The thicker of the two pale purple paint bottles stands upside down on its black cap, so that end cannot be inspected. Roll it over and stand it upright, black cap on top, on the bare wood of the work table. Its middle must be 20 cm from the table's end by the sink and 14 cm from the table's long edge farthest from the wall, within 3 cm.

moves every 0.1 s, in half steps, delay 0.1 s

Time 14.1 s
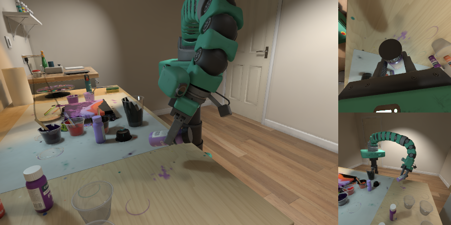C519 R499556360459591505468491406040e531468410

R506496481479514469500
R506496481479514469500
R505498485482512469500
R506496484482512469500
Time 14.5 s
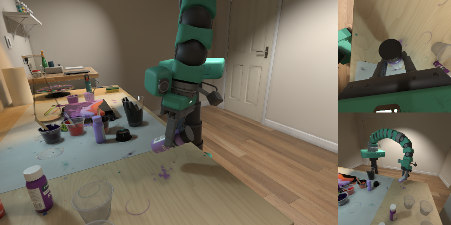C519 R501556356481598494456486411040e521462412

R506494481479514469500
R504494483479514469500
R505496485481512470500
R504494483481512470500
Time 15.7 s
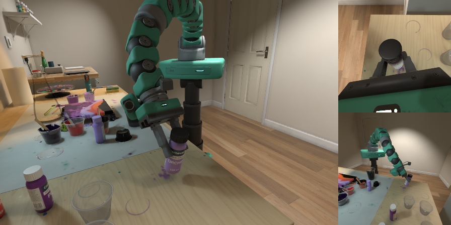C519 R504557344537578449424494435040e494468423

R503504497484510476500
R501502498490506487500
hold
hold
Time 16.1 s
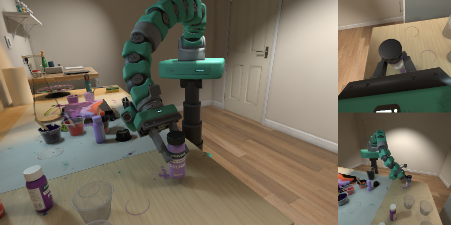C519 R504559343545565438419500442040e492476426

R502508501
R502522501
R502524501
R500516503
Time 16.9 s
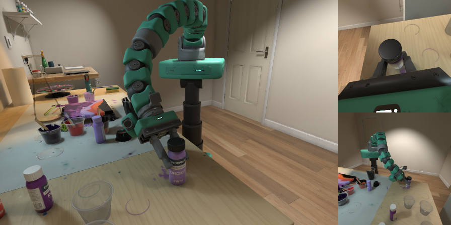C519 R504563343545564438419500442040e493480425

hold
hold
R499500502
hold
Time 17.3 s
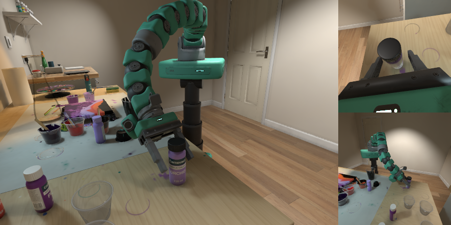C519 R504564343545564438419500442070e493481425

hold
R494486510500500500540
R481464528
R469440545
R463422550500500500500
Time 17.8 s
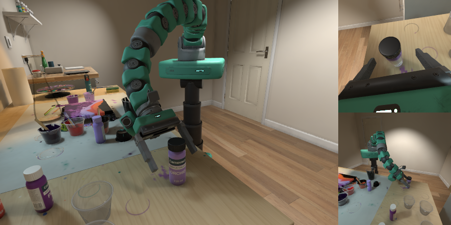C519 R502561346545564438419500442110e490477428

R465422549
R469424542
R478444531
R488472514
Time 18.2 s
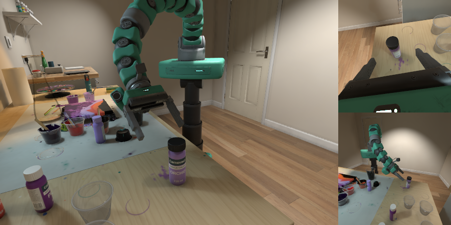C519 R495546356544564437418500442110e480461438

R497492503
hold
hold
hold
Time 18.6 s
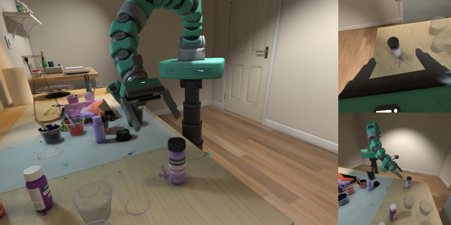C519 R493543358544564438419500442110e478458440

hold
hold
hold
hold
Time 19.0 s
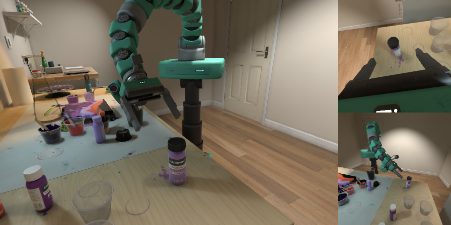C519 R493543358545564438419500442110e478458440

hold
hold
hold
hold
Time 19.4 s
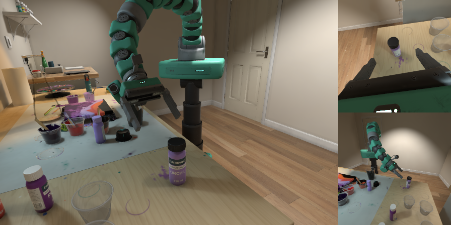C519 R493543358545564438419500442110e478458440

done
